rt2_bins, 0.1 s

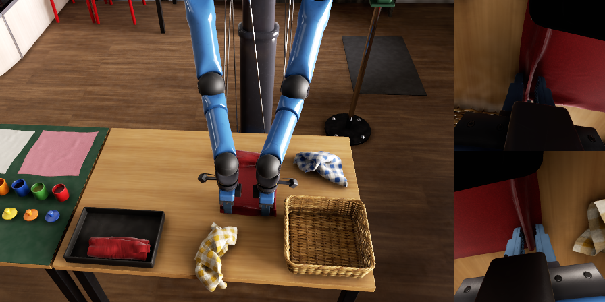R 630 -65 14, 0 0 -100, 100 0 0, 22. L 632 66 14, 1 0 -100, -100 0 -1, 22. Base. Camera 1458 51 1156, -69 -9 -72, -10 99 -3

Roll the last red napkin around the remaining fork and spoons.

0 127 128 128 128 127 128 220 127 128 128 128 129 128 217 128 128 128
